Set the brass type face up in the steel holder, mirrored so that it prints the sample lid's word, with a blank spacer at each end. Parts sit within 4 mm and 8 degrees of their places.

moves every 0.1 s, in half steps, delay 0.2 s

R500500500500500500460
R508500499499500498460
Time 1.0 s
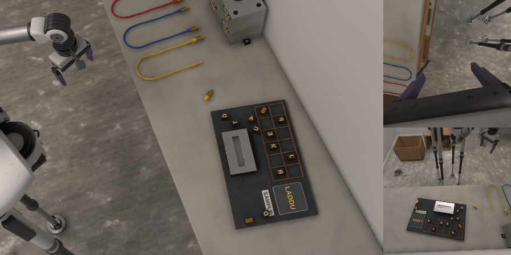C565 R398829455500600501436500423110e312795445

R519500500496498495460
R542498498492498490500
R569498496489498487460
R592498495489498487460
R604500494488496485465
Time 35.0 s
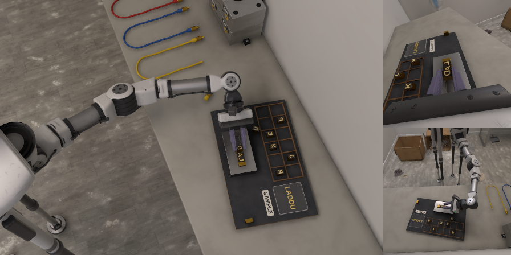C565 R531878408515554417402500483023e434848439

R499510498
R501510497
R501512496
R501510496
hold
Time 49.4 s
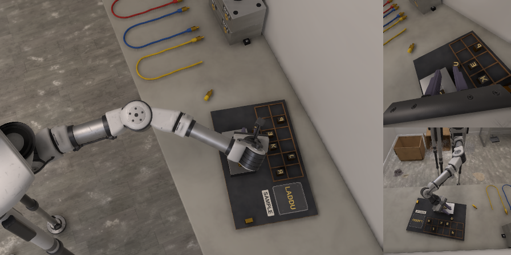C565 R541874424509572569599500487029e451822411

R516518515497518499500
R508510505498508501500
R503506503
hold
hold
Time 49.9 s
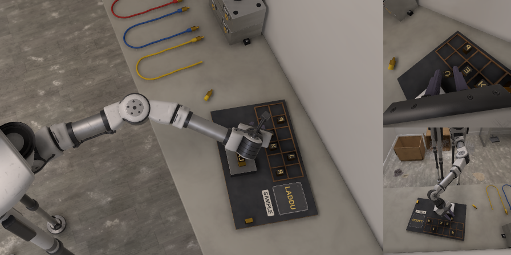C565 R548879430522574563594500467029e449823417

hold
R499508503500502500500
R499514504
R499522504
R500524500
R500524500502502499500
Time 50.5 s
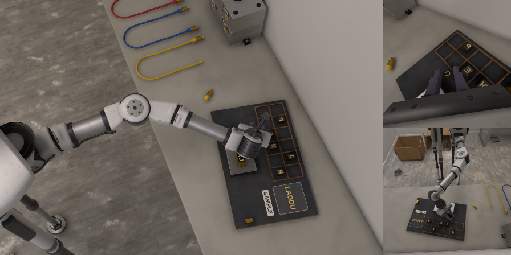C565 R548881431522575563594500466029e448824417

R500520500
R500514500500500500500
hold
hold
hold
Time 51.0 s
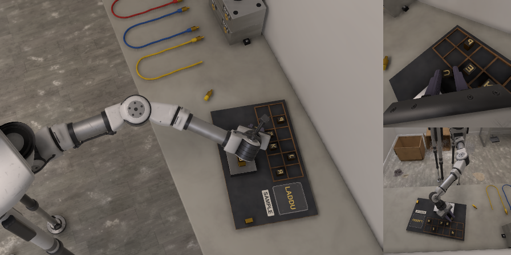C565 R548886431523574563594500466029e449827417

R498500501500500500482
hold
hold
hold
hold
hold
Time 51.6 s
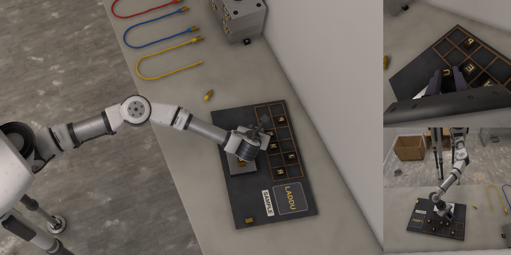C565 R547887431523574563594500466029e449827418

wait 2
R502482499
R502464499500502500500
R500442500500510500500
R497434499500518500500
R495444498500528500500
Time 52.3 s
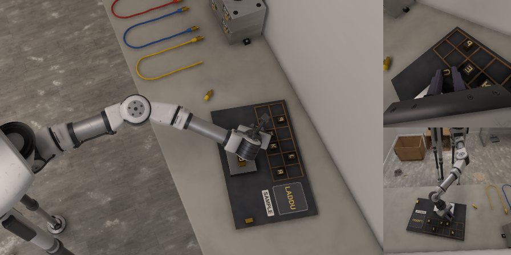C565 R548883431523574563594500465023e448825418

R494466494500536500500
R492486495500540500500
R492496495498542501500
R491498493498542501500
R493500492500540500500
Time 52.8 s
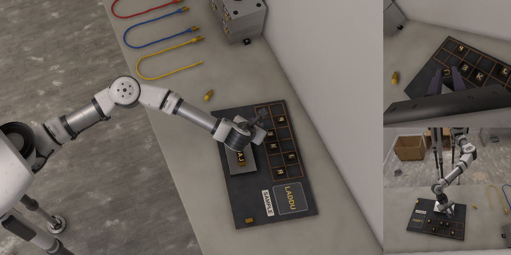C565 R547872430536574556584500445023e441816430

R493500492500540500500
R491500493500540500500
R490500491497542499500
R490500491497542499500
R491500493500540500500
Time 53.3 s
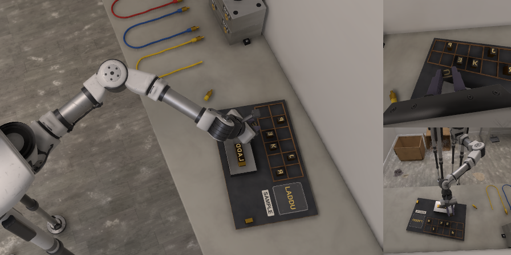C565 R545872428555574538556501417023e431814442

R491500493500540500500
R490500491500540500500
R489498493500542500500
R490498491500542500500
R491498493499540498500
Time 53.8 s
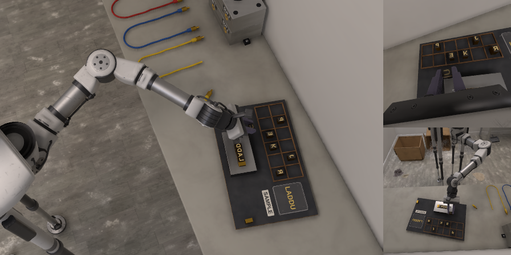C565 R542872426565574515522500403023e422815451

R490500491499540498500
R489500493500542500500
R490498491500542500500
R489500493500540500500
R488500491500540500500
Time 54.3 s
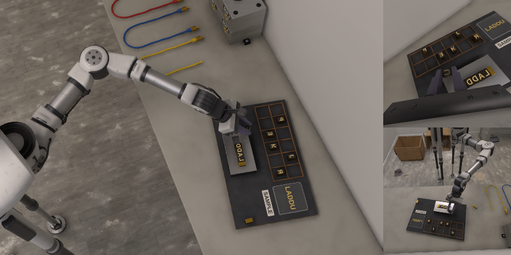C565 R539872424566574491486500401023e415820457

R488498491500542500500
R488500491500542500500
R488500491500542500500
R490500491500542500500
R488500491502542499500
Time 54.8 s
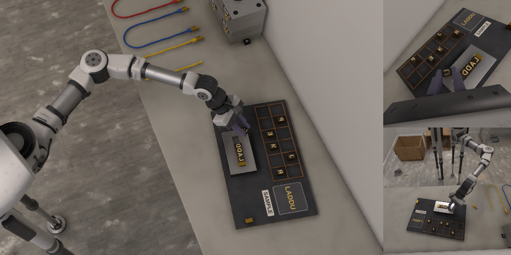C565 R536872422558575467451500413023e414830459

R488500491502542499500
R489500493500540500500
R488500491500540500500
R487500494500540500500
R488502491500542500500
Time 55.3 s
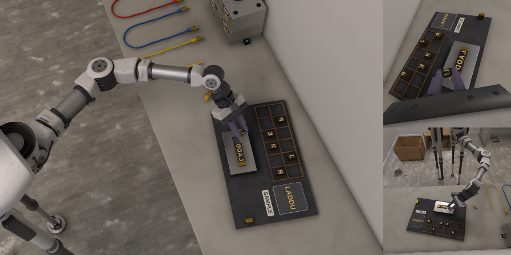C565 R533872420542575449423500436023e419836455

R489506493500542500500
R489510493502540499500
R490514497502536499500
R494512496500528500500
R497508497500518500500
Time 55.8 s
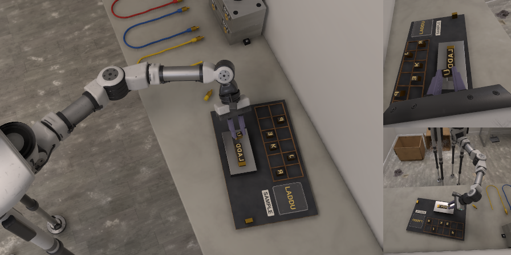C565 R530873418521575437405500468023e428837447

R497504499
R499502503
R501502502500500500500
hold
hold
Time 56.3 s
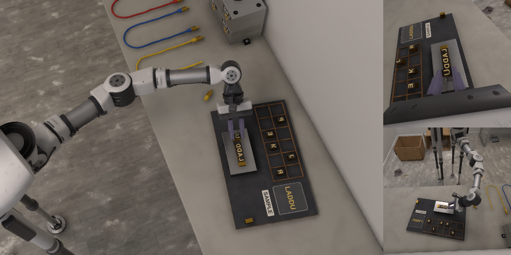C565 R529875417512575434402500482023e433837442

hold
hold
R501504497
R501508496
R500510494
R501510496
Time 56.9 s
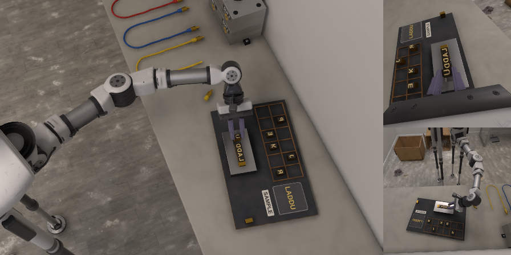C565 R529876417512575434402500482023e433837442

R501510497
R501512497
R499512498
R499512498
R500510500
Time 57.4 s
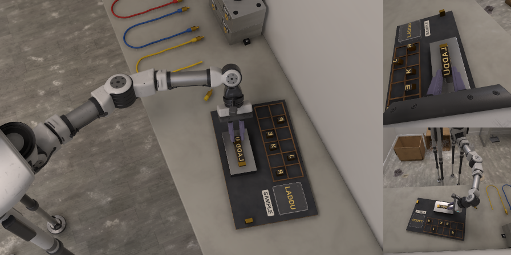C565 R530879416512575434402500482023e433839442

R502510499
R501510497
R501510496
R499508496
R499504498
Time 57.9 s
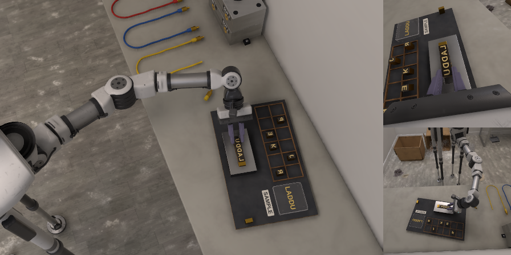C565 R530882416512575434402500482023e433840441

hold
hold
R500500500
hold
hold
hold
R500500500500500500510
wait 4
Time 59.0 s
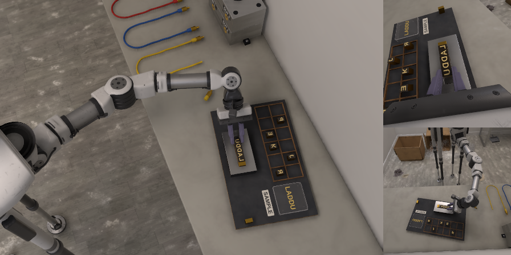C565 R530882416512575434402500482023e433841442

hold
R501488497
R501476496
R502462487497500499500
R503458473496500499500
R508468444493500498500
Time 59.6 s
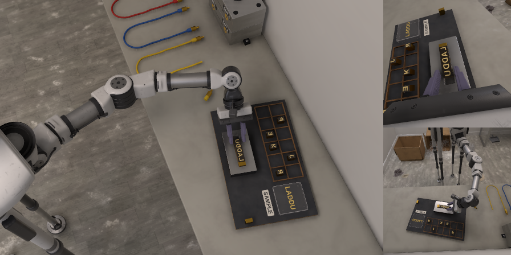C565 R530880415512575434402500482033e433840442

R509484420491500499500
R511496400489500498500
R512498392489500498500
R513498389489500498500
R513498389489500498500
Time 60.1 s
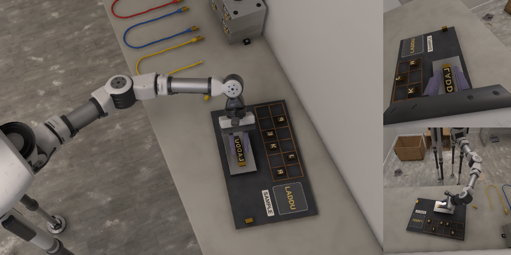C565 R531873400513570430402500482033e434840441

R513500389489500498500
R513500389489498498500
R512504392489498498500
R511512396489498498500
R511522407489500498500
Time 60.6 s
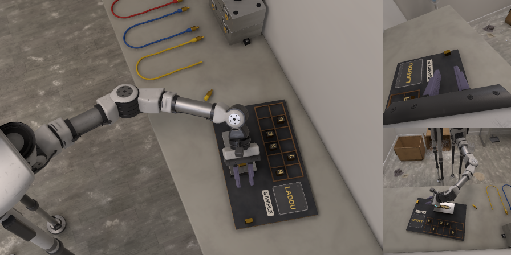C565 R534873371514563423402500482033e438845435

R509530425490500497500
R507526449493500498500
R504518471495498498500
R502508487
R501504497
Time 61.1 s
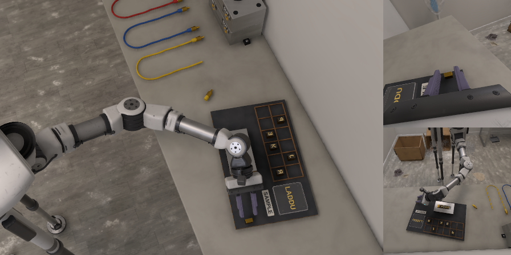C565 R537879349515556418402500481033e442851426

hold
R500502500
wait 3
R502506499500496500500
R504512499500492500500
R504520499
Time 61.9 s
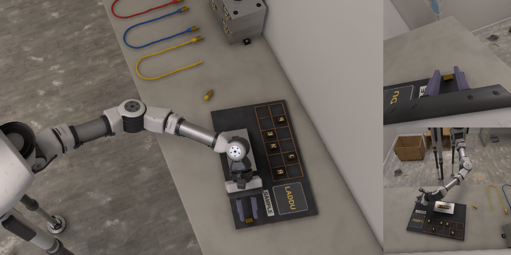C565 R537880348517555418402500481033e442852426

R504524499500496500500
R502524499
R502518499
R500512500
hold
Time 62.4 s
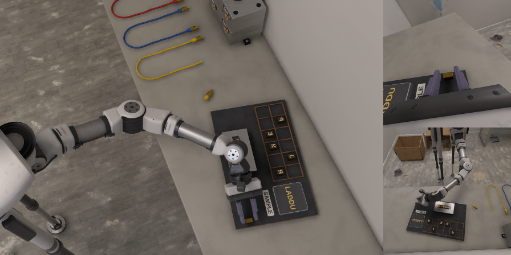C565 R538884347520555419403500476033e441855426

hold
R500500500
R500502500500500500478
hold
R500500500
hold
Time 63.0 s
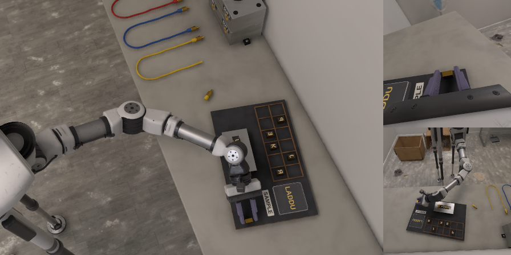C565 R538886347520555419403500476033e441856426

hold
hold
hold
hold
R500482500
R501462502
